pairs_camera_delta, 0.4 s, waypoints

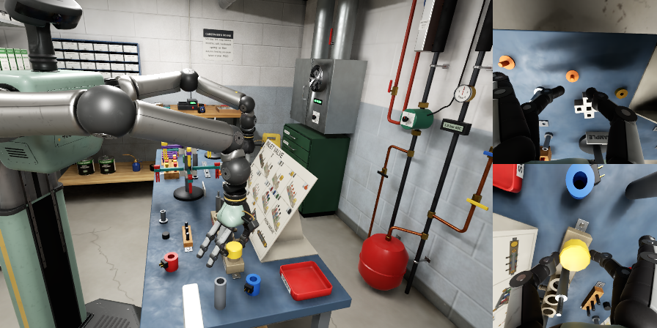R -35 235 791, -3 94 34, -76 20 -62, 41, tips 0 -30 144, 23 96 135, 0 28 146, -23 97 134. L -5 20 1359, -6 94 34, 21 34 -91, 33, tips 0 27 145, 23 -100 131, 0 -24 146, -23 -100 131. Base. Camera 564, 5 -94 -35

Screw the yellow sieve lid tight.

R: position x=+0 y=+0 z=+0 rotation rx=-1.7 ry=+47.7 rz=+17.2 grip=-14 thumb thumb_x=+0 thumb_y=+12 thumb_z=-3 index index_x=+0 index_y=-10 index_z=+7 middle middle_x=+0 middle_y=-18 middle_z=-5 ring ring_x=+0 ring_y=-9 ring_z=+6 | L: position x=+0 y=+0 z=+0 grip=+1 thumb thumb_x=+0 thumb_y=+1 thumb_z=+0 index index_x=+0 index_y=-3 index_z=-3 middle middle_x=+0 middle_y=+0 middle_z=+0 ring ring_x=+0 ring_y=-3 ring_z=-3 | base forward=+0 left=+0 turn_left=+0.0
